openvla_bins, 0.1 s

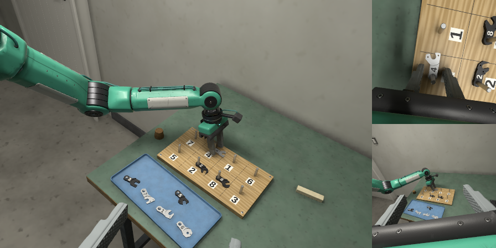R -13 111 287, 30 -41 86, 95 23 -22, 110. L 110 86 1039, 15 84 52, -64 48 -59, 39. Camera 1617, 6 -73 -68

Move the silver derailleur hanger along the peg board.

128 128 128 128 128 128 255 128 120 119 128 128 128 90
